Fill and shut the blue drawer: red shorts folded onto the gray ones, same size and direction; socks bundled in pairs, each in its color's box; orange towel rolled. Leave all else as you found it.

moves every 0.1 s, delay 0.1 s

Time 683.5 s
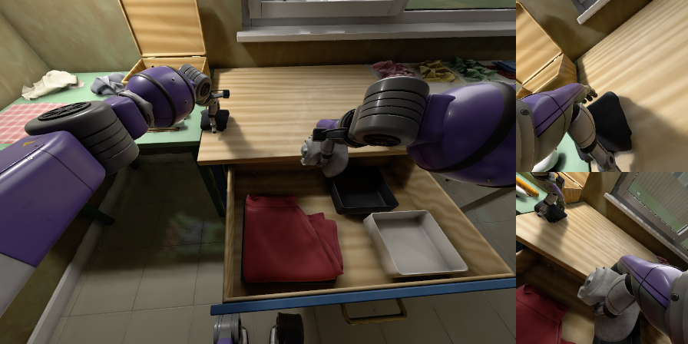C553 R538584320500600500500500600025t515525625i521565625m504566625r487560622e608541266 L458607390500600500508500400096t515529612i521377613m504376614r488376610e436547295 E500553

hold
hold
L500498501t500497502i500506504m500507504r500504504
L500497501t500493505i500512508m500512508r500510508
L500496500t500491506i500512508m500513508r500511508
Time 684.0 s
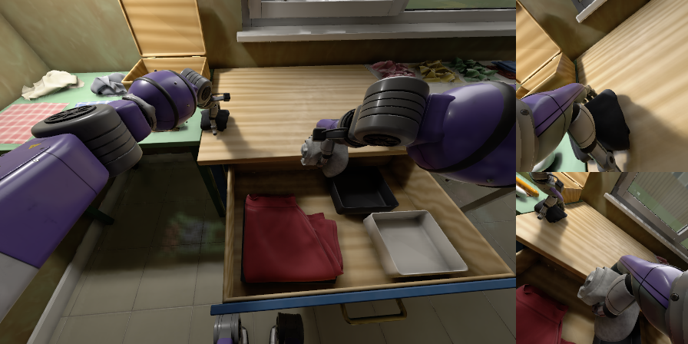C553 R538584320500600500500500600025t515525625i521565625m504566625r487560622e608541266 L458608390500600500508500400096t515529613i521379614m504378616r488377611e437547295 E500553

L500496499t500492505i500512507m500512507r500513507
Lt500494503i500512505m500512503r500513504
L500499500t500495502i500512503m500512501r500512502
Lt500493503i500509501m500511500r500510501
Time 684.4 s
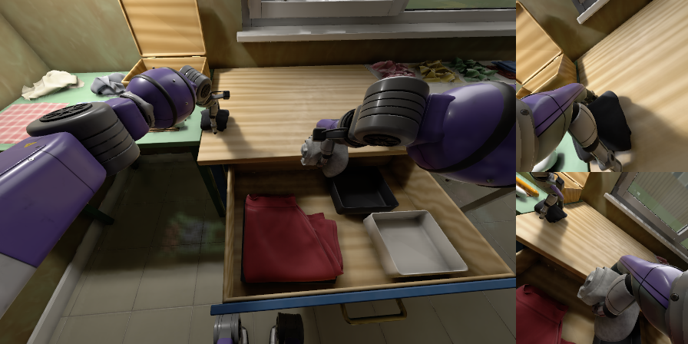C553 R538584320500600500500500600025t515525625i521565625m504566625r487560622e608541266 L458607390500600500508500400096t515518620i521395624m504395625r488394621e436547295 E500553

Lt500493503i500509500m500513500r500512500
Lt500491503i500512500m500513500r500513500
Lt500492502i500513500m500512500r500512500
Lt500494501i500513500m500512500r500513500
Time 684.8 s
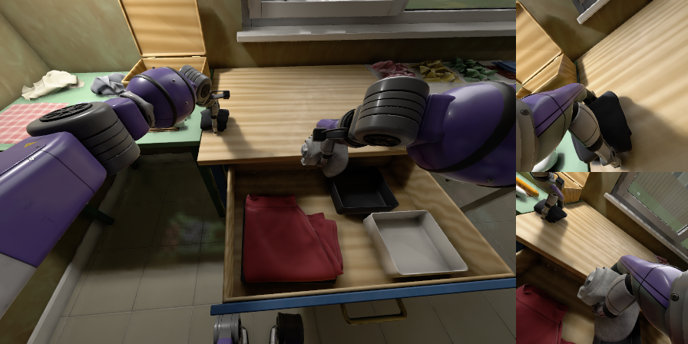C553 R538584320500600500500500600025t515525625i521565625m504566625r487560622e608541266 L458607390500600500508500400084t515510623i521409625m504412625r488410621e436547295 E500553

Lt500492500i500512500m500510500r500512500
Lt500488500i500505500m500505500r500505500
Lt500487500i500504500m500503500r500503500
Lt500487500
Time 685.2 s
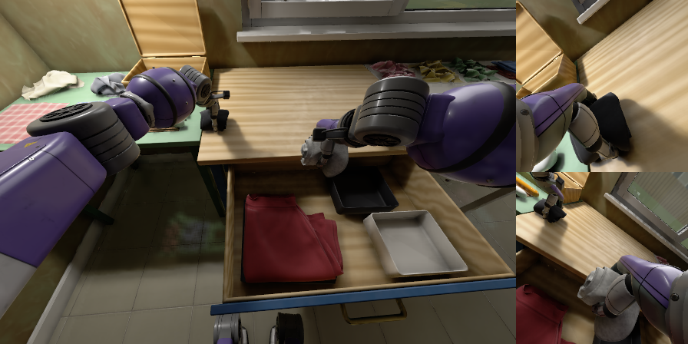C553 R538584320500600500500500600025t515525625i521565625m504566625r487560622e608541266 L458607390500600500508500400059t515498624i521424625m504424625r488423621e436547295 E500553

Lt500487500
Lt500497500i500502500m500501500r500505500
Lt500495500i500506500m500504500r500508500
Lt500494499i500507499m500505499r500508500
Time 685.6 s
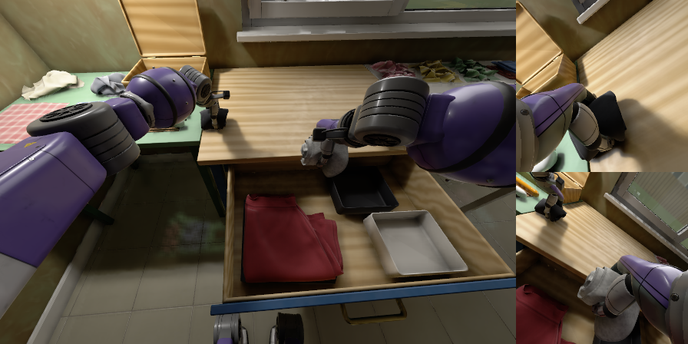C553 R538584320500600500500500600025t515525625i521565625m504566625r487560622e608541266 L458607390500600500508500400044t515485624i521426625m504426625r488426621e436547295 E500553

Lt500492499i500506499m500505499
Li500505499m500504500r500505500
Lt500496500i500504500m500504501
Lt500498500r500504500
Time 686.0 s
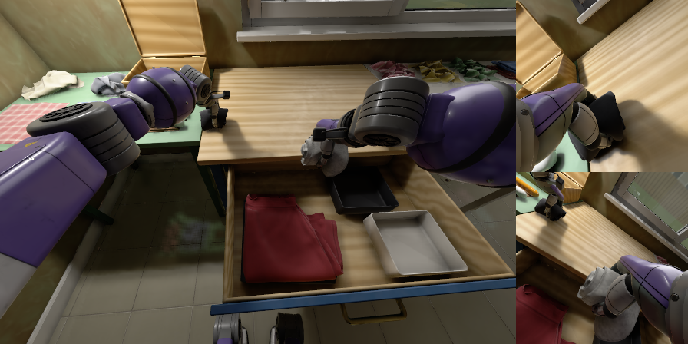C553 R538584320500600500500500600025t515525625i521565625m504566625r487560622e608541266 L458607390500600500508500400032t515479624i521433624m504431624r488434622e436547295 E500553

Lt500499500m500502500r500503500
Li500502500m500503500r500504500
hold
L500494500t500500501
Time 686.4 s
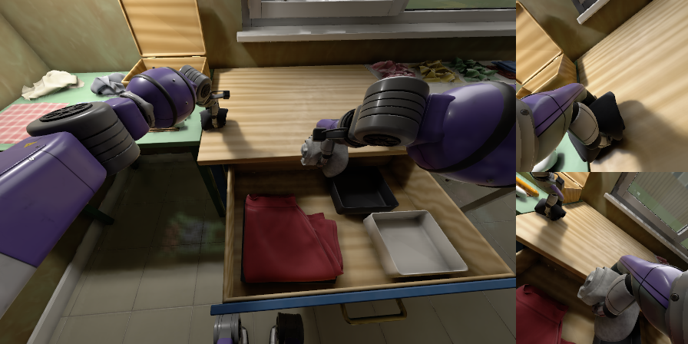C553 R538584320500600500500500600025t515525625i521565625m504566625r487560622e608541266 L458607390500600500508500400029t515479624i521435625m504435625r488438622e436547295 E500553

L499482499r500502500
L499471496t500499500
L498466493i500502501m500501500r500502500
L496468488r500502500e474484494
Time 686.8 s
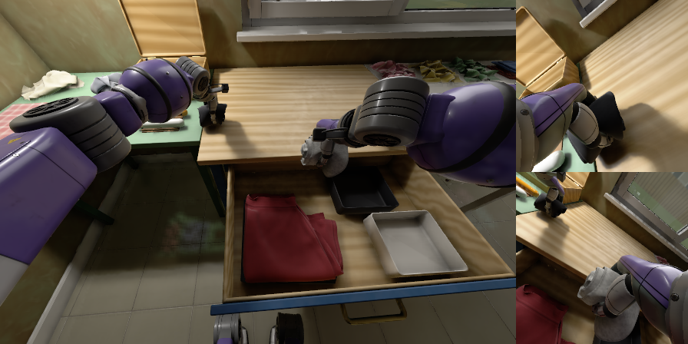C553 R538584320500600500500500600025t515525625i521565625m504566625r487560622e608541266 L458600389500600500508500400029t515480625i521436625m504436625r488441622e433544295 E500553

L493475481501501500500t500498500i500502500m500501500e465487489
L488482471502502500500i500502499m500502500r500502500
L484485463502502500500t500497500
L482488459501501500500
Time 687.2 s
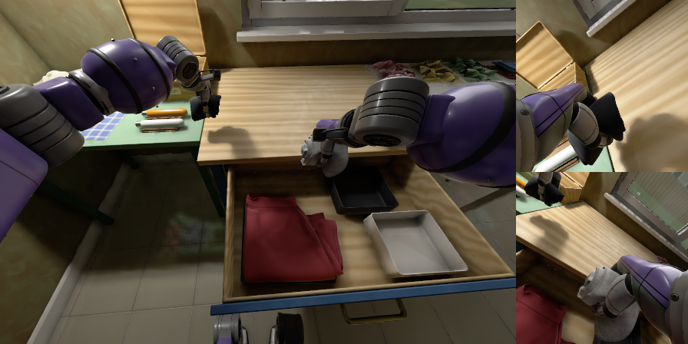C553 R538584320500600500500500600025t515525625i521565625m504566625r487560622e608541266 L455588381500600503506503400027t515480625i521437625m504437625r488442622e417539290 E500553

L481491455501501500500i500502500r500502499
L483495457501502500500m500501500e462496470
L485498459e468496471
L486500460t500497500m500501500e472497472
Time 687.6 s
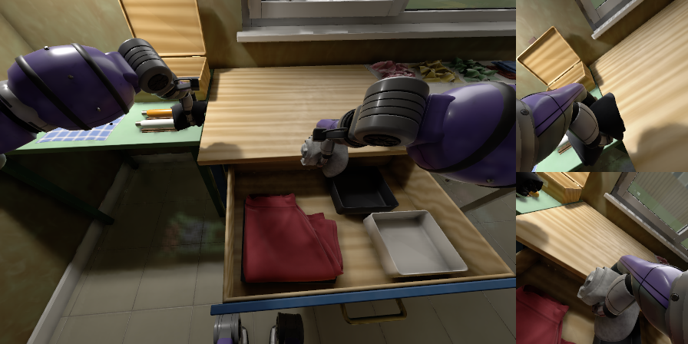C553 R538584320500600500500500600025t515525625i521565625m504566625r487560622e608541266 L447584363499600506504506400026t515479625i521438625m504438625r487443622e399538278 E500553

L487501461500501500500i500502500m500501500r500502500
L488501460
L489501460t500497500i500503500m500502500r500502500
L490501463t500496499
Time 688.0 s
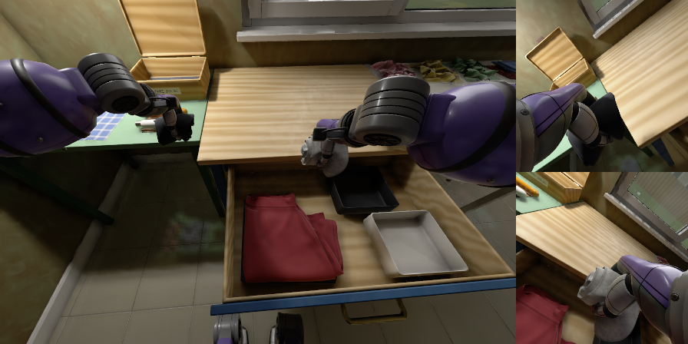C553 R538584320500600500500500600025t515525625i521565625m504566625r487560622e608541266 L441584345499600507503507400025t515478625i521438626m504439626r487444622e387537265 E500553

L492500472500501499500r500502500
L495501482t500496499i500503499m500502499r500503500
hold
L500500499
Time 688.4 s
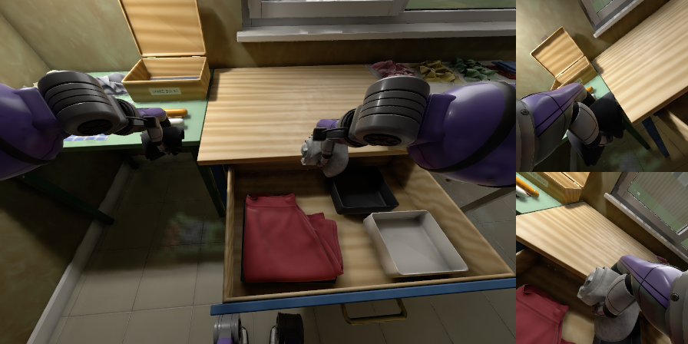C553 R538584320500600500500500600025t515525625i521565625m504566625r487560622e608541266 L438584333500600508503508400023t515478624i521440626m504441626r487446622e381536255 E500553

L500500500m500501500
hold
hold
B500499500
B500497500
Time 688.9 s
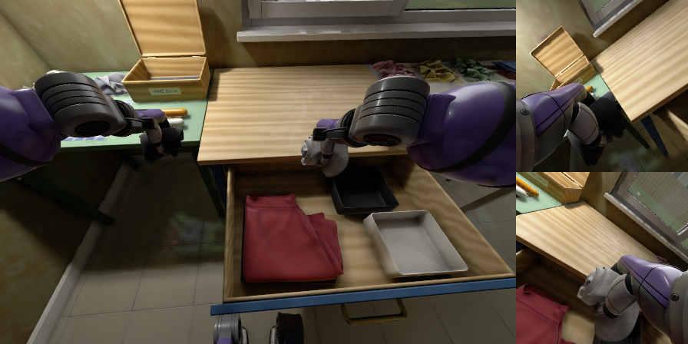C553 R538584320500600500500500600025t515525625i521565625m504566625r487560622e608541266 L438584332500600507503507400022t515478624i521440626m504441626r487446622e380536255 E500553

B500496500
B500495500
B500494499
B500492499
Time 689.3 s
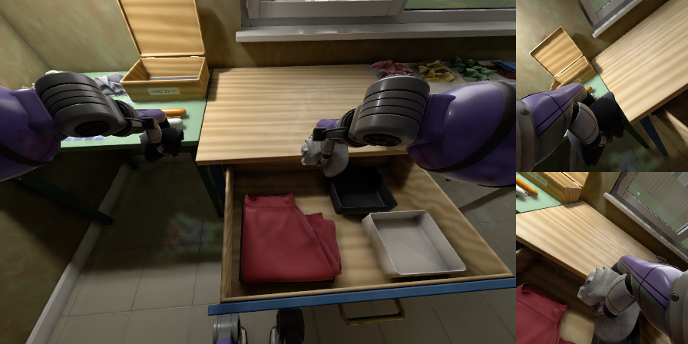C553 R538584320500600500500500600025t515525625i521565625m504566625r487560622e608541266 L438584332500600507503507400022t515478624i521440626m504441626r487446622e380536255 E500553

B500491499
B500490500
B500490500
B500490499
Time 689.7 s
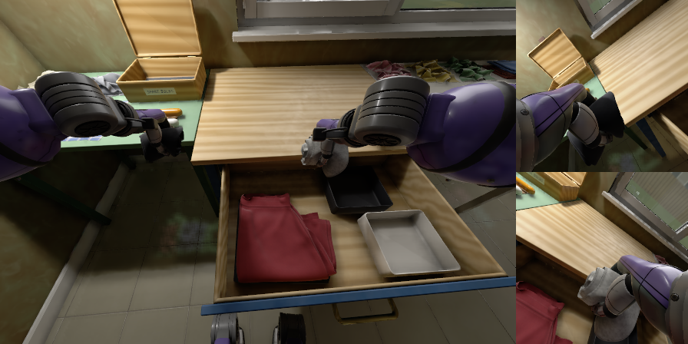C553 R538584320500600500500500600025t515525625i521565625m504566625r487560622e608541266 L438584332500600507503507400022t515478624i521440626m504441626r487446622e380536255 E500553

B500490499
B500490499
B500491500
B500491500
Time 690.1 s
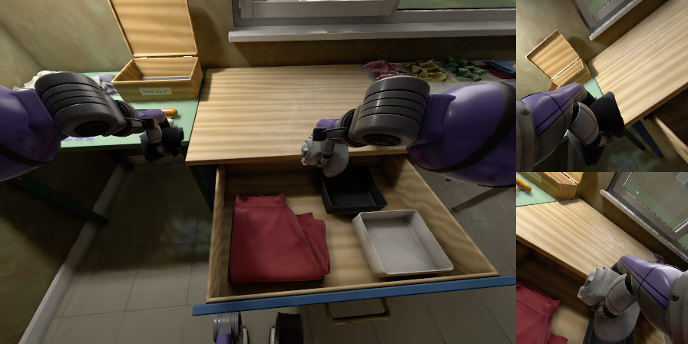C553 R538584320500600500500500600025t515525625i521565625m504566625r487560622e608541266 L438584332500600507503507400022t515478624i521440626m504441626r487446622e380536255 E500553

B501492499
B501493499
B500494500
B500495500
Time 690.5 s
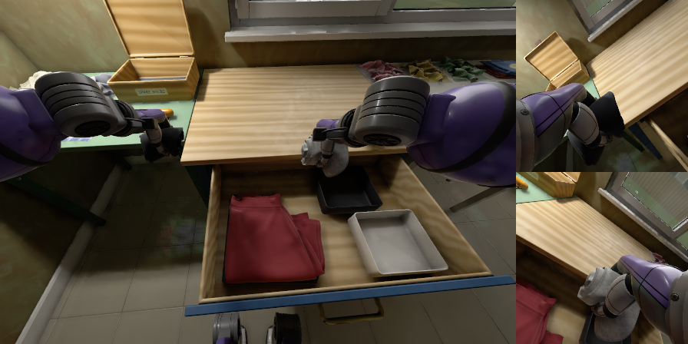C553 R538584320500600500500500600025t515525625i521565625m504566625r487560622e608541266 L438584332500600507503507400022t515478624i521440626m504441626r487446622e380536255 E500553

B500497500
hold
B500498500
B500495499
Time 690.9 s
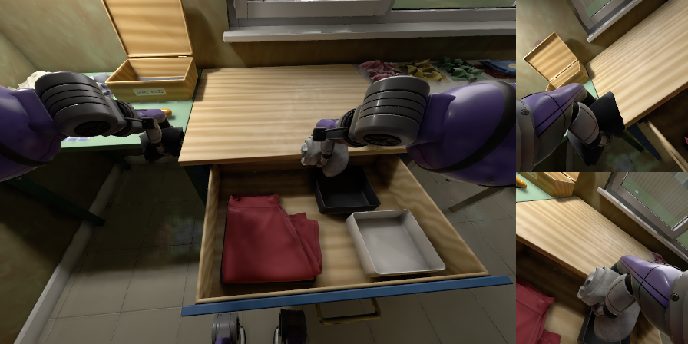C553 R538584320500600500500500600025t515525625i521565625m504566625r487560622e608541266 L438584332500600507503507400022t515478624i521440626m504441626r487446622e380536255 E500553

B500490499
R501500500 B500485499
B500481499
B500476499
